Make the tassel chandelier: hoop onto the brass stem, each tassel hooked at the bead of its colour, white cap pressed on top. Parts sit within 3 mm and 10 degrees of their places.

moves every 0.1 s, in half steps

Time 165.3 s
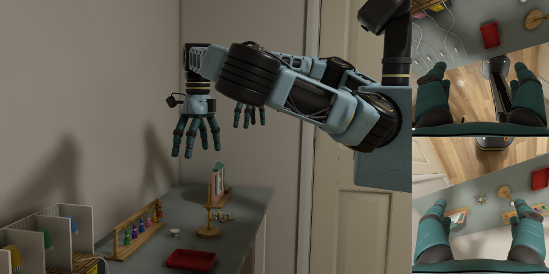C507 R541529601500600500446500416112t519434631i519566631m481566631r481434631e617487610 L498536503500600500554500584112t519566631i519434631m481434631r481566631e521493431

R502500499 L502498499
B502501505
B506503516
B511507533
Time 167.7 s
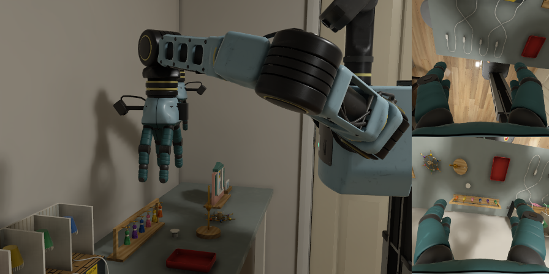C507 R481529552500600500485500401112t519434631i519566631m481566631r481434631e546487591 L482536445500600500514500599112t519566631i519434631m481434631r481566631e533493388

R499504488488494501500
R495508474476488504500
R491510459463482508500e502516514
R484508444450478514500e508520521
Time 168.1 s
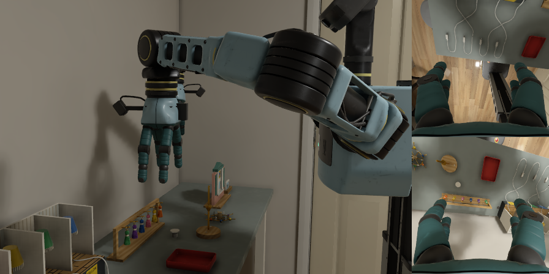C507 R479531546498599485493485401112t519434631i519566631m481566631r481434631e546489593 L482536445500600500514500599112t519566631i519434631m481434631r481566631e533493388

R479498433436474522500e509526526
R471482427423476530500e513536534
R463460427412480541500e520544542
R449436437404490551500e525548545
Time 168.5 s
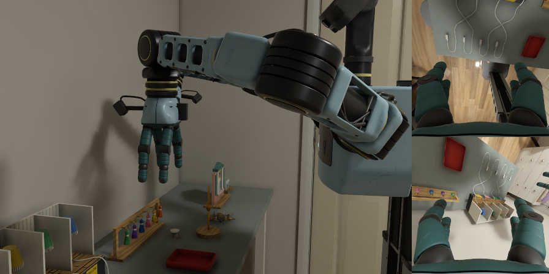C507 R474527533486581443513444418112t519434631i519566631m481566631r481434631e548494598 L482536445500600500514500599112t519566631i519434631m481434631r481566631e533493388

R437412459403504560500e529550546
R427392485401524561500e529556544
R420382504397544547500e529554538
R417390517392562524500e520552528
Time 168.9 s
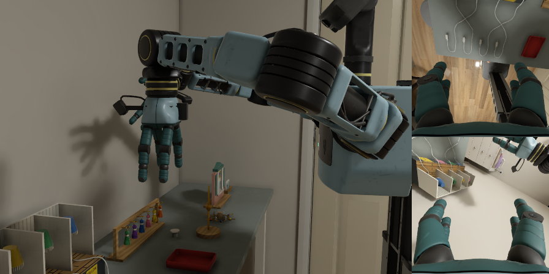C507 R460508528457528414528414458112t519434631i519566631m481566631r481434631e553502606 L482536445500600500514500599112t519566631i519434631m481434631r481566631e533493388

R416416527387574490500e511544516
R416460542387582459500e505540509
R423508565389586429500
R442538597392588410500
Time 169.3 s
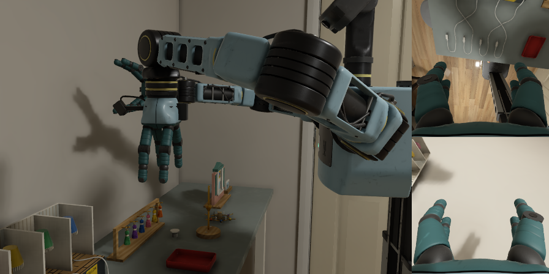C507 R445500537421493439496401516112t519434631i519566631m481566631r481434631e555509608 L482537445500600500514500599112t519566631i519434631m481434631r481566631e533493388

R477546625389588398500e526520520
R515546645392588395500e538506525
R549566661407590397500e545500527
R572602677438590395500e546490525
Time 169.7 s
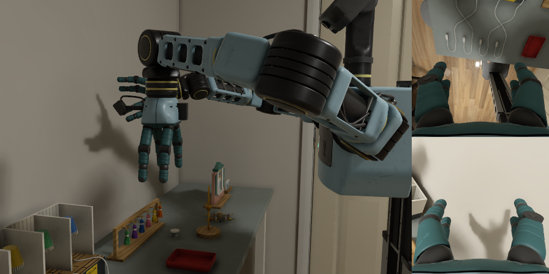C507 R446510563404524483472442577112t519434631i519566631m481566631r481434631e561511612 L482536445500600500514500599112t519566631i519434631m481434631r481566631e533493388

R595636692468586391500e543488521
R620650693489576385500e538486516
R649642677498562382500e535484513
R674622649497548385500e530486510
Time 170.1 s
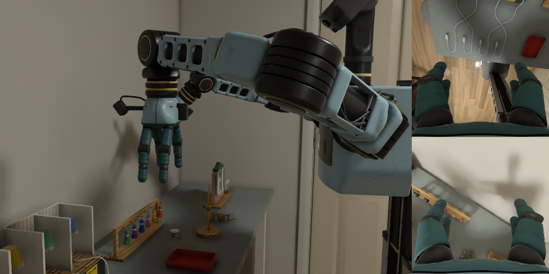C507 R467537596439578515479466592112t519434631i519566631m481566631r481434631e570509616 L482537445500600500514500599112t519566631i519434631m481434631r481566631e533493388

R686598618492538388500e527492509
R690578593486534396500e523498508
R681560570484530405500e521500507
R664544554483528416500e522500506
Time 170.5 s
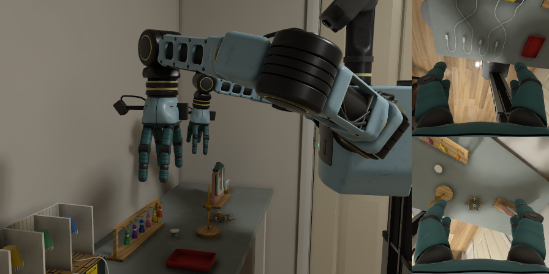C507 R500551612496599513483486598112t519434631i519566631m481566631r481434631e576508618 L482536445500600500514500599112t519566631i519434631m481434631r481566631e533493388

R640528540484524428500
R613516527486520442500
R584508518488514458500
R552504508493508473500
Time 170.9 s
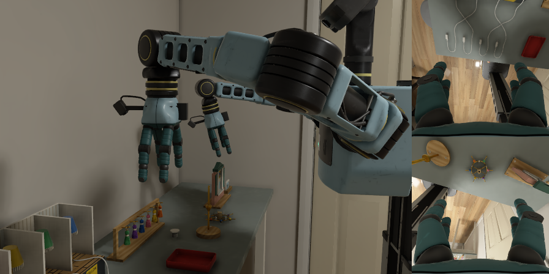C507 R518554616526596505490498600112t519434631i519566631m481566631r481434631e580509619 L482536445500600500514500599112t519566631i519434631m481434631r481566631e533493388

R526500505
hold
R504498499
hold
hold
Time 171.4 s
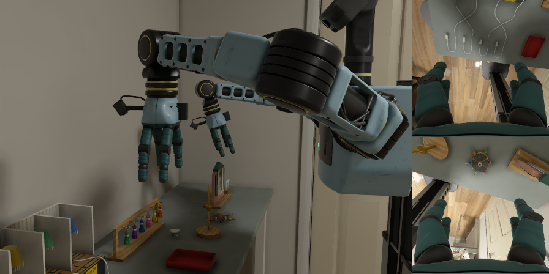C507 R521554617532595503492500600112t519434631i519566631m481566631r481434631e580510619 L482536445500600500514500599112t519566631i519434631m481434631r481566631e533493388

hold
hold
R503498497
R505498496
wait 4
R502504499t500512500i500488500m500488500r500512500
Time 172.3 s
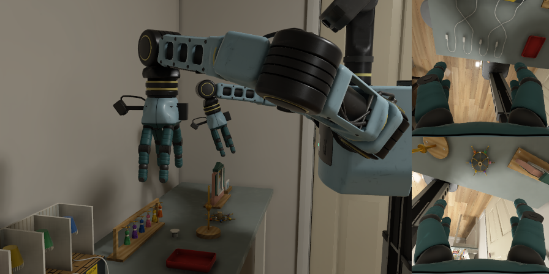C507 R522554616532595503492500600112t519434631i519566631m481566631r481434631e580510619 L482536445500600500514500599112t519566631i519434631m481434631r481566631e533493388

R502510499
R502518499t500511500i500489500m500489500r500511500
R501524498t500510499i500490499m500490499r500510499
R501532498t500511500i500489500m500489500r500511500
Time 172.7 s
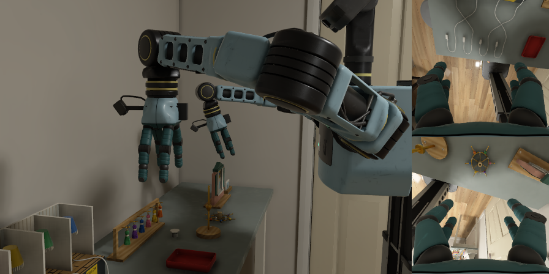C507 R521557616532595503492500600089t519448631i519553631m481553631r481447631e580510619 L482536445500600500514500599112t519566631i519434631m481434631r481566631e533493388

R501540498t500511500i500489500m500489500r500511500
R504548499t500512500i500489500m500489500r500511500
R504554499500502500500t500512500i500489500m500489500r500511500
R502558499t500512500i500489500m500489500r500511500
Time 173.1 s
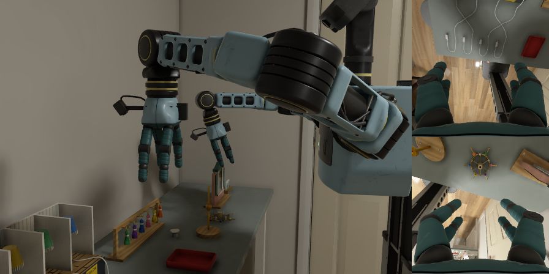C507 R522565616533595502492500600062t519462631i519541631m481541631r481459631e581512620 L482536445500600500514500599112t519566631i519434631m481434631r481566631e533493388

R502560499t500512500i500488500m500488500r500511500
R502560499500500500500t500512500i500488500m500488500r500512500e493506498
R503560497t500505500i500488500m500488500r500512500e491506496
R501560498t500505500i500494500m500494500r500506500e489508499
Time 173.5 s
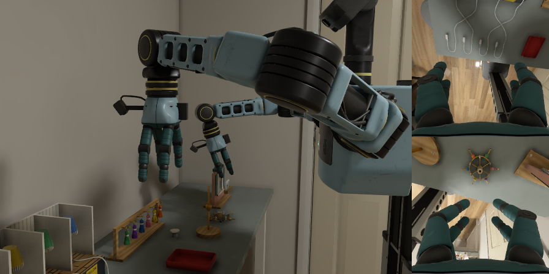C507 R522575616533594502493500600036t519476631i519528632m481528632r481472632e580514619 L482536445500600500514500599112t519566631i519434631m481434631r481566631e533493388

R502562499i500494500m500494500r500506500e491512496
R502560499t500507499i500492498m500492498r500508498e489512497
R502560499t500501499i500498499m500498499r500502499e487510497
R504560499t500499500r500501500
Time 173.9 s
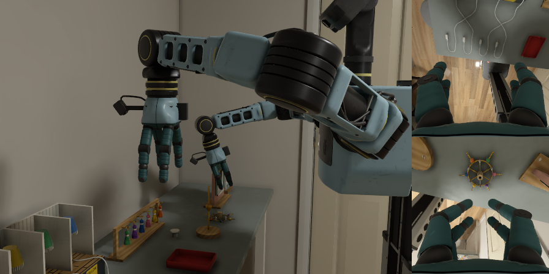C507 R522586616533594502493500600024t519480631i519520631m481520631r481480631e578516619 L482536445500600500514500599112t519566631i519434631m481434631r481566631e533493388

R504558499t500498500
R502552499i500501501m500501501
R501544498
R501536498
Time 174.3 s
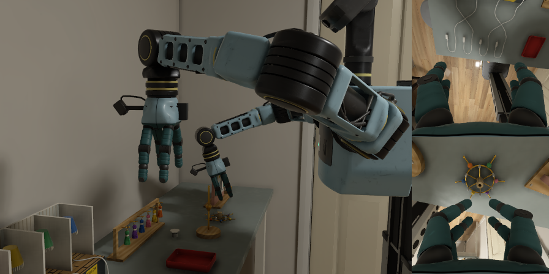C507 R522595617533594502493500600028t519478631i519522631m481522631r481478631e576518618 L482536445500600500514500599112t519566631i519434631m481434631r481566631e533493388

R504530499
R502522499
R502516499
R501508498
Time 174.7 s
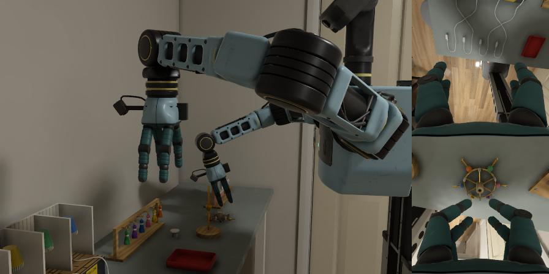C507 R522601616533594502493500600028t519478631i519522631m481522631r481478631e575519618 L482536445500600500514500599112t519566631i519434631m481434631r481566631e533493388

hold
hold
hold
R502512499
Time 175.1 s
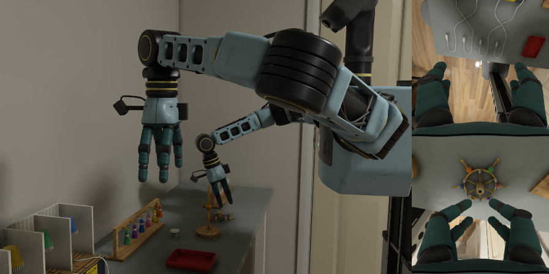C507 R522601616533594502493500600028t519478631i519522631m481522631r481478631e575519618 L482536445500600500514500599112t519566631i519434631m481434631r481566631e533493388

R502526499
R502538499
R502542499
R503540497
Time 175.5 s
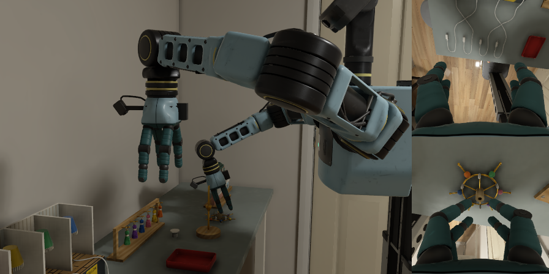C507 R522608616533594502493500600028t519478631i519522631m481522631r481478631e573521617 L482536445500600500514500599112t519566631i519434631m481434631r481566631e533493388

R501532498
R504520499
R502508499
hold
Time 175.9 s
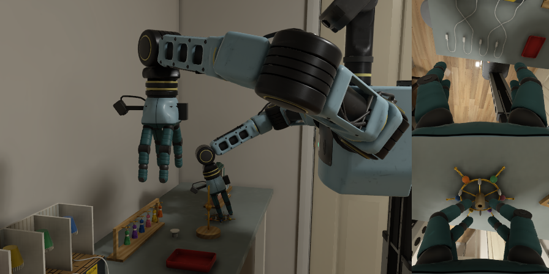C507 R522611616533594502493500600028t519478631i519522631m481522631r481478631e571523617 L482536445500600500514500599112t519566631i519434631m481434631r481566631e533493388

hold
Rt500504501i500494500m500494500r500505500
hold
R501498498t500505500i500494500m500494500r500506500
Rt500506500i500494500m500494500r500506500
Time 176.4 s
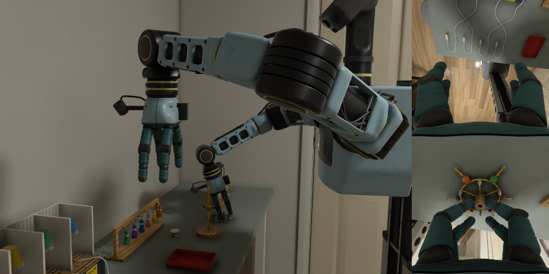C507 R522611616533594502493500600019t519482632i519517631m481517631r481482631e571523617 L482536445500600500514500599112t519566631i519434631m481434631r481566631e533493388

Rt500504499i500496499m500496499r500504499
Rt500506498i500491497m500491497r500509497
Rt500502499i500496499m500497499r500503499
Rt500505498i500492497m500493498r500507498
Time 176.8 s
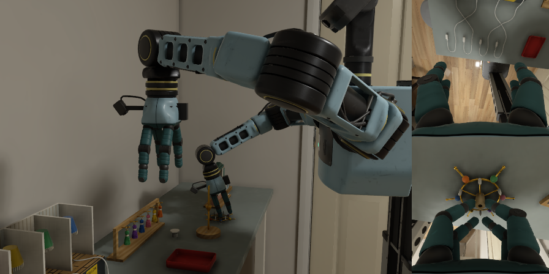C507 R522611616533594502493500600012t519486631i519514631m481510630r481489630e571523617 L482536445500600500514500599112t519566631i519434631m481434631r481566631e533493388

R502496499t500505498i500491497m500495498r500505498
R501484498m500495498
R501468496i500491497
R500444484500504500500
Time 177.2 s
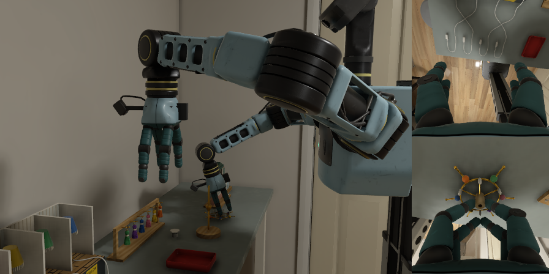C507 R522608616533595502493500600011t519486630i519513631m481507629r481493628e572522617 L482536445500600500514500599112t519566631i519434631m481434631r481566631e533493388

R498424469500508500500t500505499
R495404454500512500500e512468507
R493392446500514500500t500506498i500490496m500497499r500503499
R492386440500516500500
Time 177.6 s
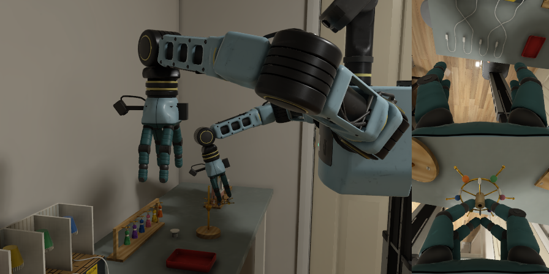C507 R521592608532595500500500600011t519486631i519513631m481507629r481493628e575517618 L482536445500600500514500599112t519566631i519434631m481434631r481566631e533493388

R493384436499516498500
R492384434499516498500i500491496m500498499r500502499
R491388430499518498500
R486400419499520498500
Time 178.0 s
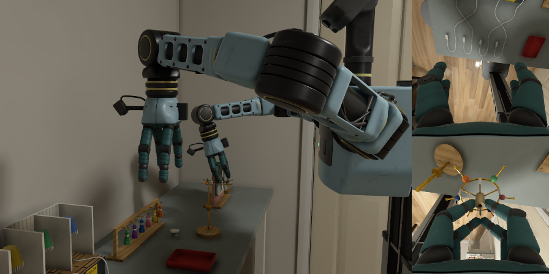C507 R519573597532595497510500600011t519486631i519513631m481507629r481493628e575513618 L482536445500600500514500599112t519566631i519434631m481434631r481566631e533493389

R479418408499522498500
R470452400499522498500
R465488404499522498500e439486473
R468510422498520499500
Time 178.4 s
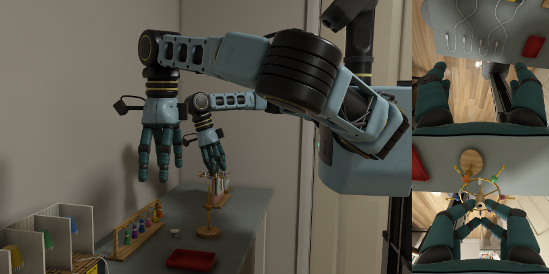C507 R513565580532594493522499597011t519486631i519513631m481507629r481493628e567510615 L482536445500600500514500599112t519566631i519434631m481434631r481566631e533493389

R477518446498516501500
R488514472
hold
hold
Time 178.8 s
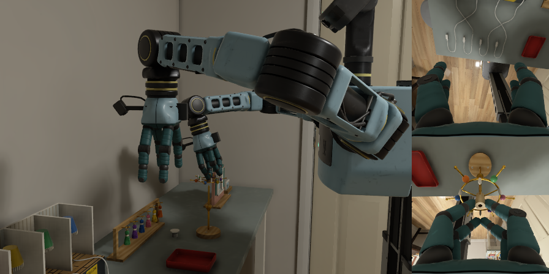C507 R511567575531595491528500596011t519486631i519513631m481507629r481493628e563510613 L482536445500600500514500599112t519566631i519434631m481434631r481566631e533493388

hold
hold
R503506497
R503514497
R504520499
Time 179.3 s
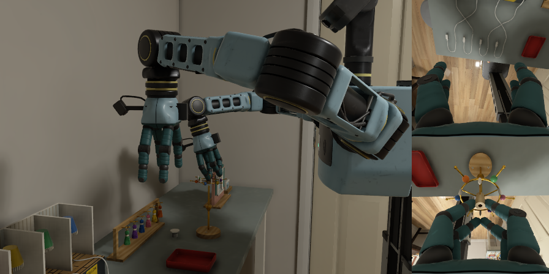C507 R511569575531595491528500596011t519486631i519513631m481507629r481493628e563510613 L482536445500600500514500599112t519566631i519434631m481434631r481566631e533493388

R504524499
R502536499
R502550499
R502562499
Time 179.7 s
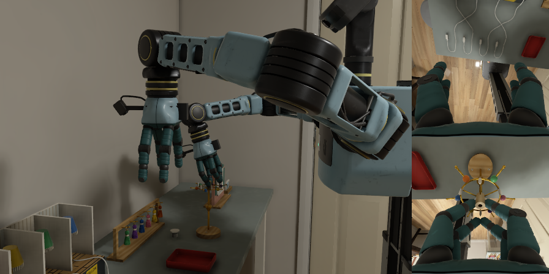C507 R511575575532594491528500596011t519487631i519514631m481507629r481493628e562512613 L482536445500600500514500599112t519566631i519434631m481434631r481566631e533493388

R502564499
R502558499
R502546499
R502528499
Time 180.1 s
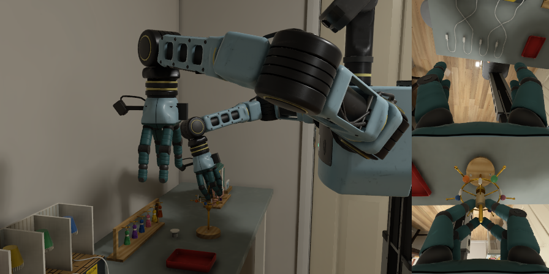C507 R511585575532594491528500596011t519487630i519514631m481507629r481493628e561516612 L482536445500600500514500599112t519566631i519434631m481434631r481566631e533493388

hold
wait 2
Rt500504499i500492497
Rt500501500i500497500m500499500r500501500
Rt500499500i500501500m500501500r500499500
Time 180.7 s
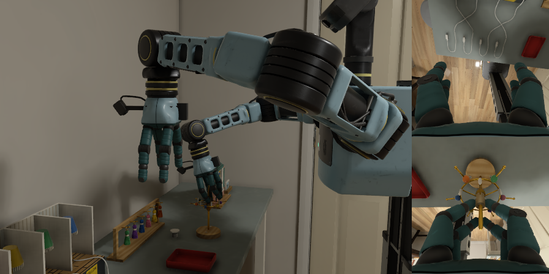C507 R511587575531595491528500596012t519486631i519514631m481507629r481493629e561516612 L482536445500600500514500599112t519566631i519434631m481434631r481566631e533493388

Rt500497500i500503500m500503500r500497500
Rt500497500i500503500m500504500r500496500
Rm500503500r500497500
Ri500501500m500505501r500496501
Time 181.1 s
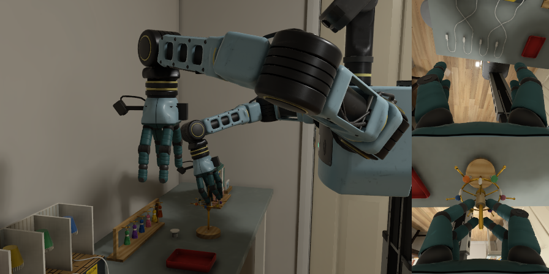C507 R511587575531595491528500596018t519483631i519517631m481510629r481489629e561516612 L482536445500600500514500599112t519566631i519434631m481434631r481566631e533493388

Ri500501500m500506502r500495502
R502496499m500506502r500494502
R502480499t500499500
R500462500500498500500m500503501r500496501
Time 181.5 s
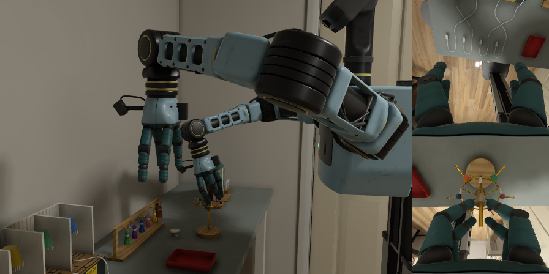C507 R511585575531595491527500596019t519483631i519518631m481516631r481484630e561516612 L482536445500600500514500599112t519566631i519434631m481434631r481566631e533493388

R488440503500488500500e492474494
R475428507501472502500m500502500
R452430507501440504500
R437442503501410504500m500501500
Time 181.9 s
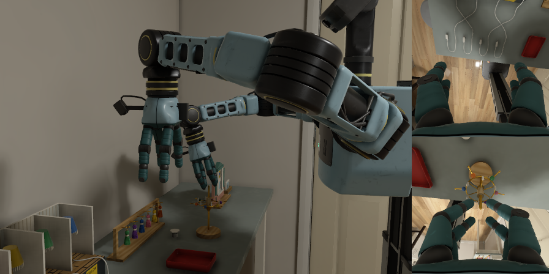C507 R505574576531595498506500600019t519482631i519518631m481518631r481482631e559512611 L482536445500600500514500599112t519566631i519434631m481434631r481566631e533493388

R433466498499388504500
R441490496499380504500e449486458
R451510497499378504500
R458522499497376505500
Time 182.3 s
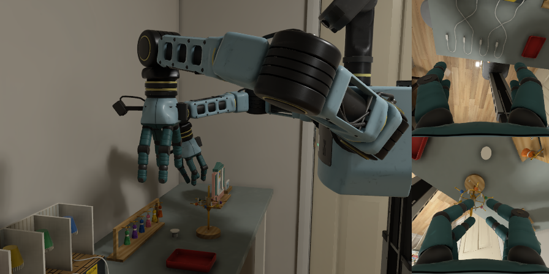C507 R495572577523596517439500580019t519482631i519518631m481518631r481482631e550509604 L482537445500600500514500599112t519566631i519434631m481434631r481566631e533493388

R464530504497376505500
R467534507495376504500
R468536511495376504500e508504508
R471538514494376502500
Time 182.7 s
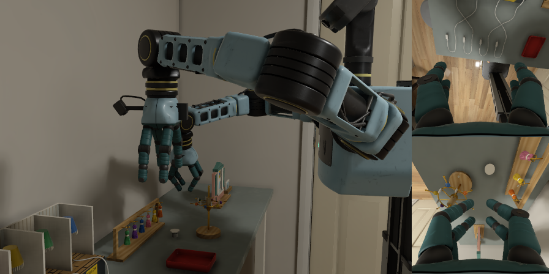C507 R488578578505597526402500517019t519482631i519518631m481518631r481482631e549511604 L482536445500600500514500599112t519566631i519434631m481434631r481566631e533493388

R472538520494376502500
R473540524496376499500
R475544528496376499500
R476548532496378499500e529516521
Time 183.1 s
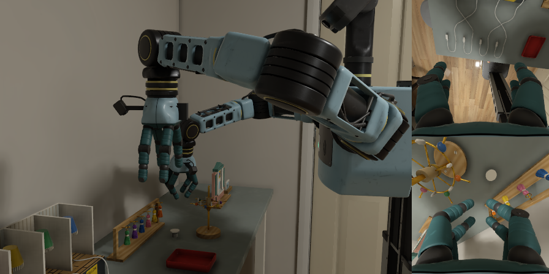C507 R482586582488597520416501446019t519482631i519518631m481518631r481482631e553513607 L482536445500600500514500599112t519566631i519434631m481434631r481566631e533493388

R481552534496382499500e526516520
R485552535498390499500e521514515
R492546529498410499500
R496532522500436500500
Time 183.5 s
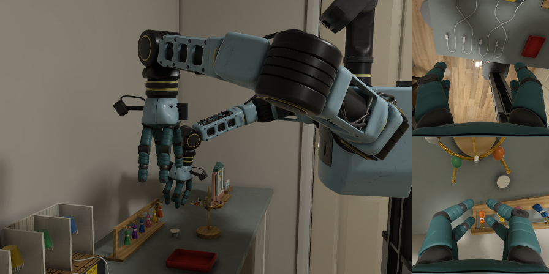C507 R479594587481598508463500407019t519482631i519518631m481518631r481482631e557516610 L482536445500600500514500599112t519566631i519434631m481434631r481566631e533493388

R499518513500464500500
hold
hold
hold
hold
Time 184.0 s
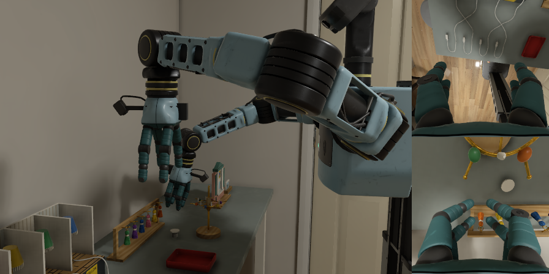C507 R479596588480598506473500404019t519482631i519518631m481518631r481482631e558517611 L482536445500600500514500599112t519566631i519434631m481434631r481566631e533493388

R502504508500492500500
R498510515500486500500
R478518512500494500500
R459524503500506500500
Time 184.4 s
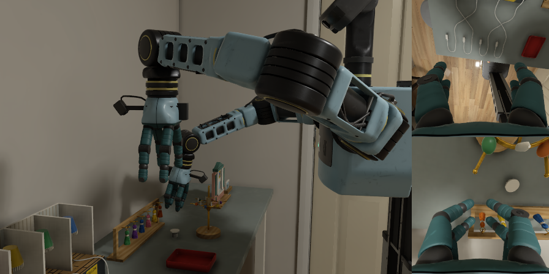C507 R477598590480598505477500403019t519482631i519518631m481518631r481482631e558518610 L482536445500600500514500599112t519566631i519434631m481434631r481566631e533493388

R454524498500510500500
R463520500
R480512501501504502500
hold
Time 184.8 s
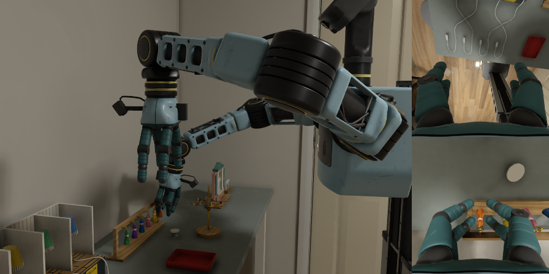C507 R471602590481598506473500404019t519482631i519518631m481518631r481482631e552521606 L482537445500600500514500599112t519566631i519434631m481434631r481566631e533493388

hold
hold
hold
hold
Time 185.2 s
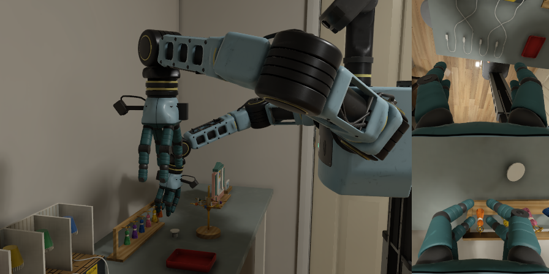C507 R471602590480598506473500404019t519482631i519518631m481518631r481482631e552521606 L482536445500600500514500599112t519566631i519434631m481434631r481566631e533493388

hold
R502498499t500505500i500495500m500495500r500504500
R501498502
Ri500495500r500504500
Rt500501500i500498500m500499500r500501500
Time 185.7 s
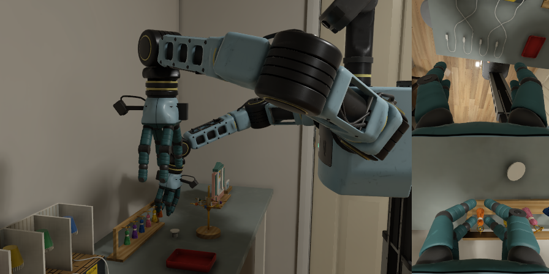C507 R471602591480598506473500404011t519486631i519514631m481514631r481486631e552521605 L482536445500600500514500599112t519566631i519434631m481434631r481566631e533493388

Rt500504499i500493498m500494498r500506498
Rt500502500i500499500m500498500r500502500
Rt500503499i500495498m500496499r500504499
Rt500502499i500495498m500495498r500505498
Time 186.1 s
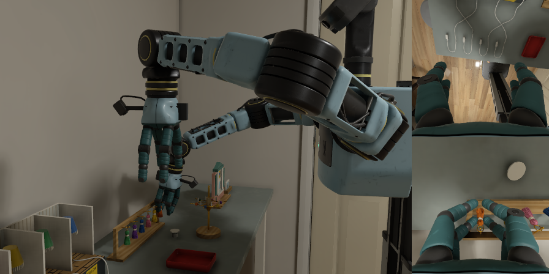C507 R471602591480598506473500404005t519489631i519510630m481512631r481488631e551521605 L482536445500600500514500599112t519566631i519434631m481434631r481566631e533493388

R506496498t500503499i500494498m500494498r500506498
R513490496i500496499
R522484490500504500500
R531480483500512500500t500497501i500506502m500501501r500500501
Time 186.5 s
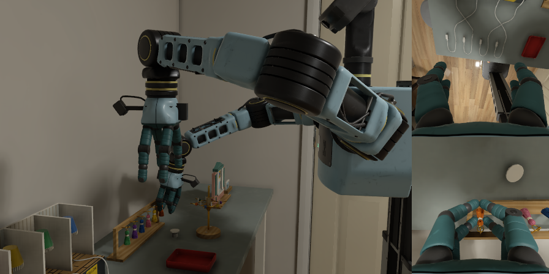C507 R472601590480598506472500404000t519491630i519506629m481511630r481489630e553520607 L482536445500600500514500599112t519566631i519434631m481434631r481566631e533493388

R534474472500534500500
R532466458500564500500
R523460448500590500500t500499501e474476482
R510460445500608500500m500499500
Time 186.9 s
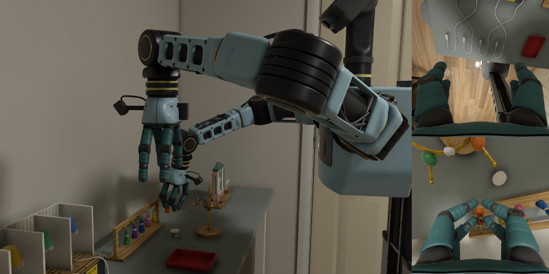C507 R477595584482598512444500417006t519488631i519511631m481513631r481488631e554517607 L482536445500600500514500599112t519566631i519434631m481434631r481566631e533493388

R498468449499616498500
R493478454500620500500
R495490460500620500500
R499500465500620500500r500502500e455508450
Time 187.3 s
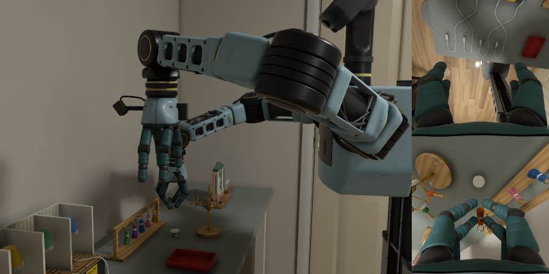C507 R477591576494598520404500473007t519488631i519511631m481512632r481488631e545516600 L482537445500600500514500599112t519566631i519434631m481434631r481566631e533493388

R502506468500620500500m500498500e459510451
R505510474500620500500e465514456
R509514479500620500500m500498499e473518464
R512514484501620502500r500502499
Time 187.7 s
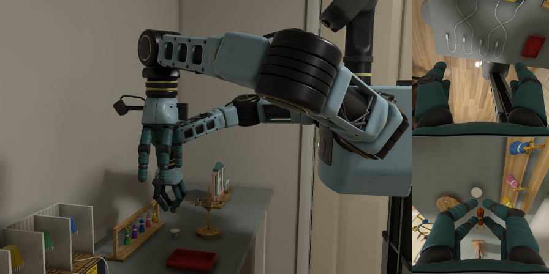C507 R477593571509598519410501544007t519488631i519511631m481512632r481488632e539518593 L482536445500600500514500599112t519566631i519434631m481434631r481566631e533493388

R520514490501618502500
R531510498501612502500m500498499
R537506504500596500500
R538502510500572500500
